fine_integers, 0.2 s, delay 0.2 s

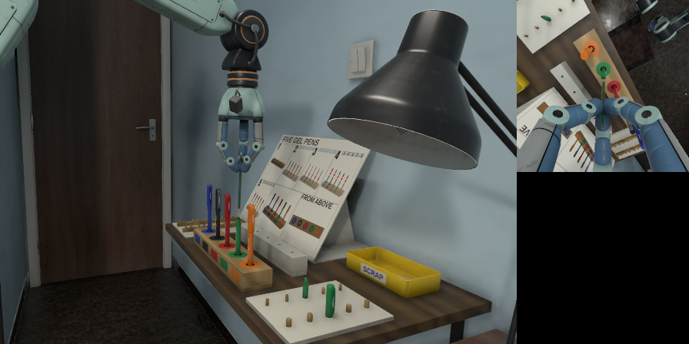R 470 -70 221, 0 0 -100, -31 95 1, 1, tips 0 -8 147, 8 4 146, -7 4 147. Base. Camera 31 -698 309, 60 79 -13, 79 -61 2
47030,-7008,22081,4898,-31000,-83,67,0,-836,14665,758,397,14646,-702,403,14675,0,0,0

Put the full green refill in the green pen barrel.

47080,-7010,21153,4898,-30997,-82,0,0,-305,14379,58,-3,14246,75,-18,14209,-4,-2,0
